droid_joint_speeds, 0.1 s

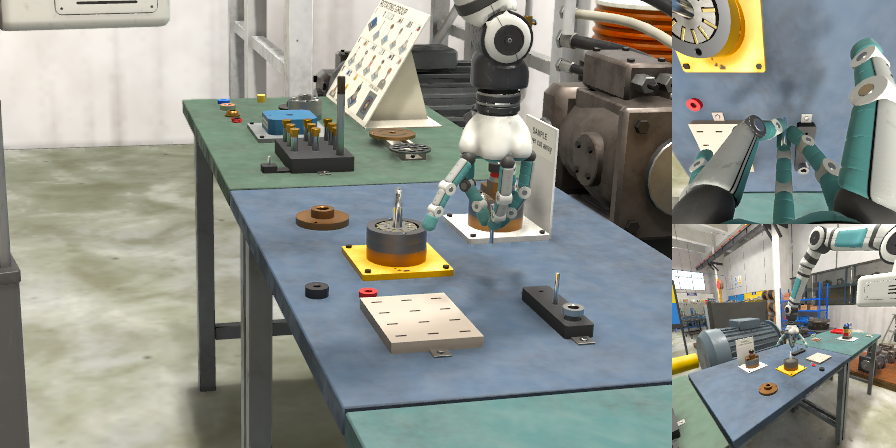R joints 18 62 88 0 29 48, 603 -172 105, 1 0 -100, 42 -91 1, 3, tips 0 -9 146, 102 -33 138, 6 8 147, -5 7 147, -101 -33 138. Torso joints 913. Base. Camera -222 -1446 542, 40 87 -29, 91 -41 2

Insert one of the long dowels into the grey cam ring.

[-0.27, -0.43, 0.81, -0.02, -0.40, -0.52, 1.00, 0.000, 0.000, 0.000, 0.000, 0.000, 0.000, 0.000, 0.000, 0.000, 0.000, 0.000, 0.000, 0.000, 0.000, 0.000, 0.000, 0.000, 0.000, 0.00]
